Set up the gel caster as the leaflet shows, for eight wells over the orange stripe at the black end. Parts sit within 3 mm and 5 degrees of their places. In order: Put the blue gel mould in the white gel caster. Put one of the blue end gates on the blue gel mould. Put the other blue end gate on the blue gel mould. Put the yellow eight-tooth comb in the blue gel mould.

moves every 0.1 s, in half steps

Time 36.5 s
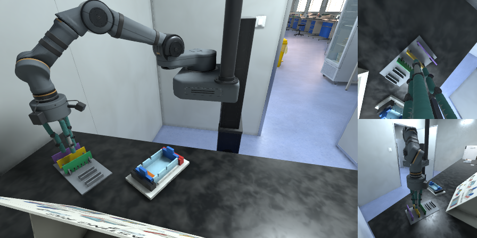C530 R398605380501600500421501561030e439501407

hold
hold
R500500500500500503500
hold
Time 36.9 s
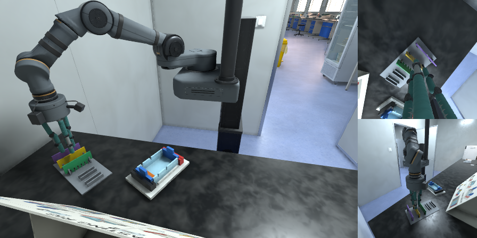C530 R397605380500600500422500562030e439501408

R500500500500500500500
hold
R500500500
hold
hold
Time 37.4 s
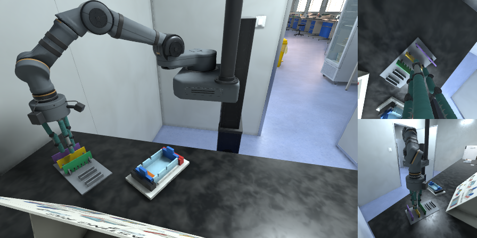C530 R397605380500600500422500562030e439501408

R498504499
R498510499
R498520499
R498526499
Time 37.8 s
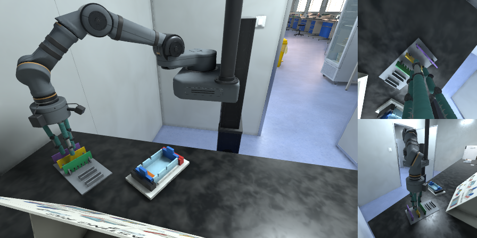C530 R397608380500600500422500562030e438503407

R500526500
R500524500
R500520500
R497516500
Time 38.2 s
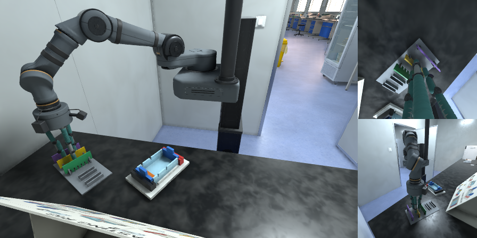C530 R396613379500600500422500562030e437506407

R500512500
R500508500
R500504500
hold
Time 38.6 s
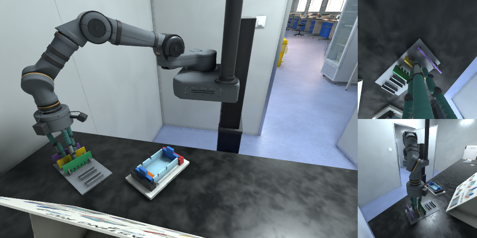C530 R396615380500600500422500562030e437507406

hold
R500498500500500500470
hold
R500500500
hold
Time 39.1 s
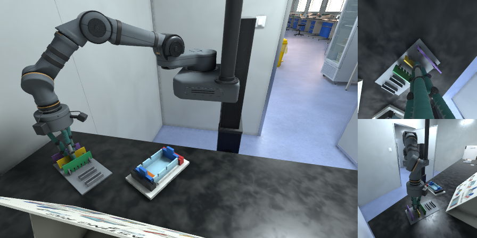C530 R396614380500600500422500562012e437507406

hold
hold
hold
hold
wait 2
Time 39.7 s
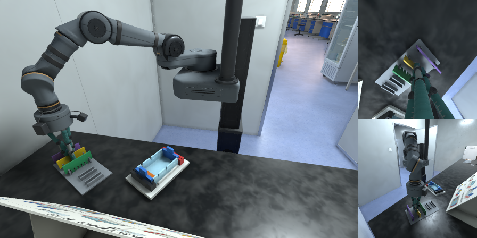C530 R396615380500600500422500562009e437507406

R500494500
R500484500
R500464500
R503444500
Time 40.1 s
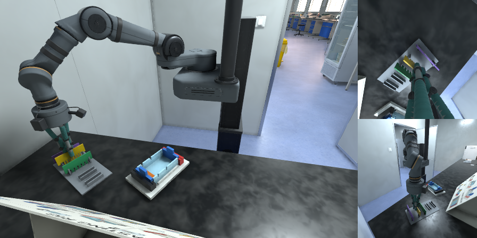C530 R396609379500600500422500562009e438505407

R508432499501496498500
R518432496501490498500
R540450490501478498500
R563470483501464498500
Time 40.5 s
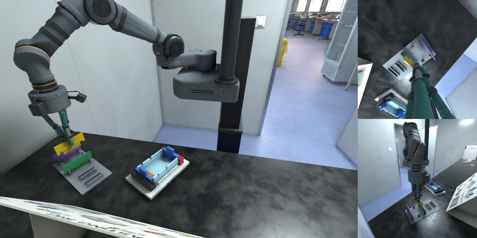C530 R403596378500600500414500552009e443494408

R585486474500452500500
R601494469500444500500
R611498469501440498500
R614500468501438498500
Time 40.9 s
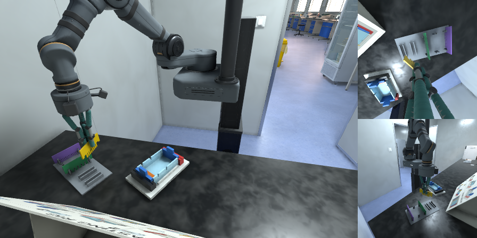C530 R425595371499600500401499511009e455484405

R611502469501438498500
R611500469501438498500
R611500469501438498500
R610500468501438498500
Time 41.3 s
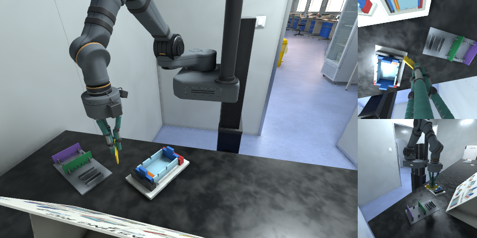C530 R450595364499600500407499463009e469479400

R608502469500440497500
R603504470500444497500
R586506475501454498500
R564506481501464498500
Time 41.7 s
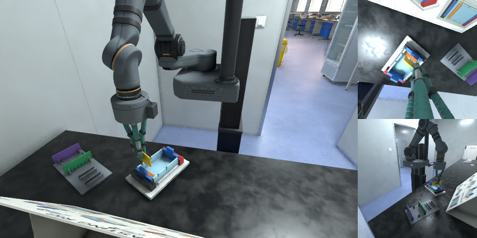C530 R471596357499600501429500430009e481478395

R537504488498478499500
R516502495498490499500
hold
R502500501
hold
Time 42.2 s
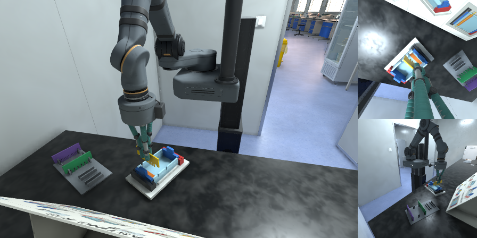C530 R474596356500600500434500425009e484478393

R500500500
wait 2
R500502500
R502506501
R500516503
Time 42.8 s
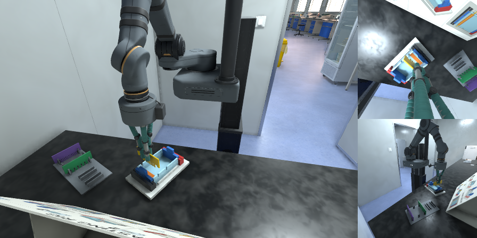C530 R474597356500600500434500425009e484478393

R499524502
R500530500e498512476
R501530498500498500500e498514476
R500528500
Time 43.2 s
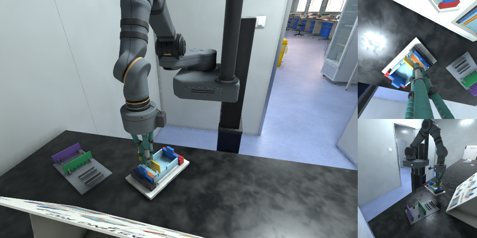C530 R475604356500600501435500424009e483481389

R499524502
R500518500
R500516500
R500512500
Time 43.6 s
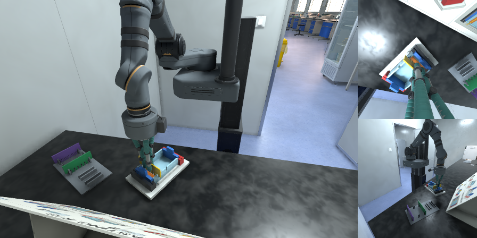C530 R474608357500600500435500424009e482484387

R500508500
hold
hold
hold
R500500500
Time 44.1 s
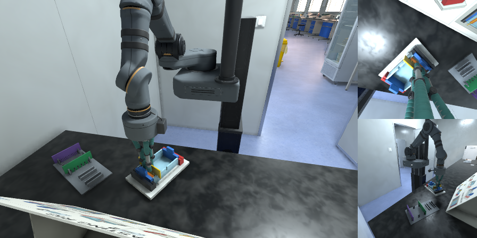C530 R474609356500600500435500424009e482485386

hold
R500506500
R500510500
R498510499
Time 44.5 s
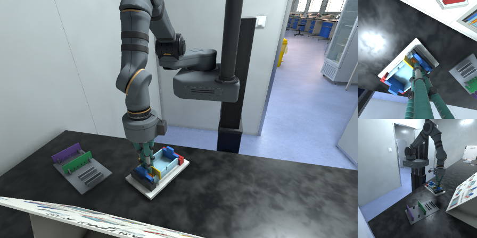C530 R474610356500600500435500424009e482485385

R500508500
R500504500
R500504500
hold
hold
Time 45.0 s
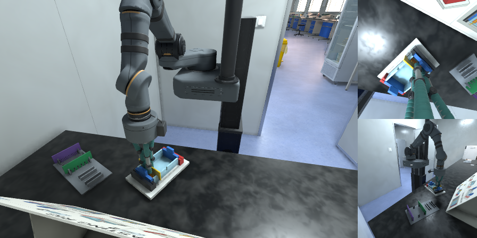C530 R474611356500600500435500424009e482486385

R500504500502500501510
R500504500502500501509
hold
hold
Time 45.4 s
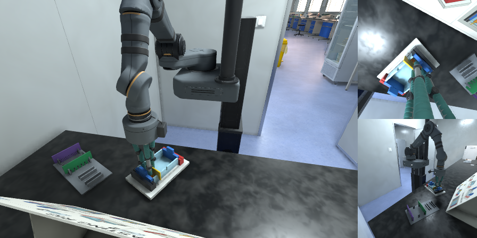C530 R474611356500600501435500424018e482487384

hold
hold
R500492500
R500482500
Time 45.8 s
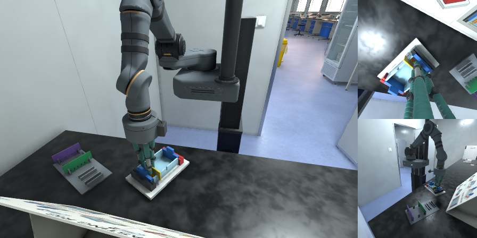C530 R474610356500600501435500424018e482486385

R500460500
R500438503500500500540
R502424511500500500540
R506422519500500500540
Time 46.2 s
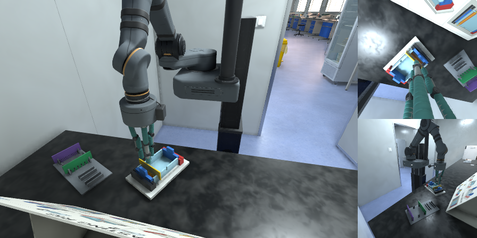C530 R475596358499600500435500424027e484478392

R508432523500500500540
R506450525501500498540
R504472518501500498540
R501490508503500500540
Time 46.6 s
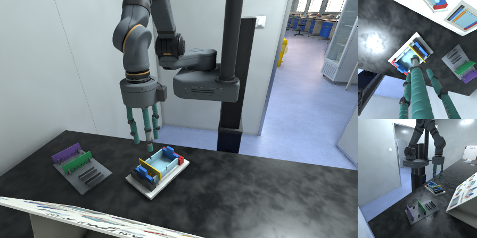C530 R476586362500600499435499424062e486470402

R500498503503500500540
R500500500500500500540
R500500500500500500540
R500500503500500500540
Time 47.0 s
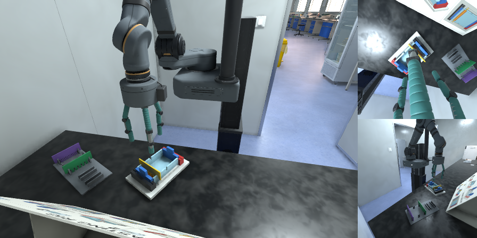C530 R476586362500600500435500424098e486470402

R500500500500500500535
hold
hold
hold
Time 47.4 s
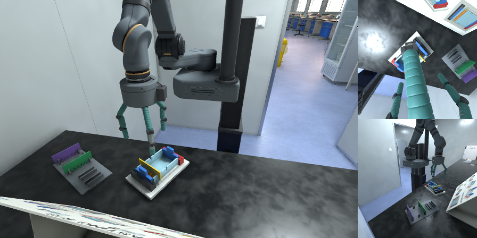C530 R476586362500600500435500424128e486470402

hold
hold
hold
hold
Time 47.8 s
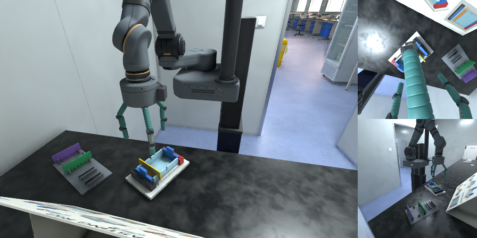C530 R476586362500600500435500424128e486470402

hold
hold
hold
hold
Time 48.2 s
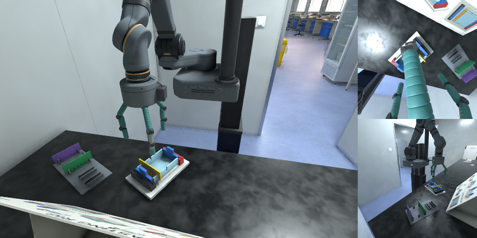C530 R476586362500600500435500424128e486470402

done
